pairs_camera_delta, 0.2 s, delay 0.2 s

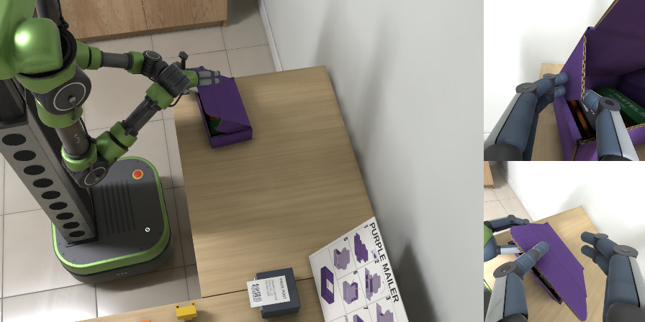R -107 -269 1774, 63 -17 76, 77 5 -63, 50, tips 0 -34 146, 12 33 147, -12 33 146. L -104 -286 1935, 100 -1 1, 1 88 -48, 0, tips 0 12 144, 12 -3 145, -12 -4 145. Base. Camera 2434, 2 -48 -88

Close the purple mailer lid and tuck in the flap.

R: position x=-21 y=+22 z=+27 rotation rx=+0.6 ry=+0.5 rz=-1.8 grip=+1 thumb thumb_x=+0 thumb_y=-1 thumb_z=+0 index index_x=+0 index_y=+0 index_z=+0 middle middle_x=+0 middle_y=+0 middle_z=+0 | L: position x=+0 y=+0 z=+0 rotation rx=+0.0 ry=+0.0 rz=+0.1 thumb thumb_x=+0 thumb_y=-16 thumb_z=-8 index index_x=+0 index_y=+10 index_z=-5 middle middle_x=+0 middle_y=+11 middle_z=-5 | base forward=+0 left=+0 turn_left=+0.0
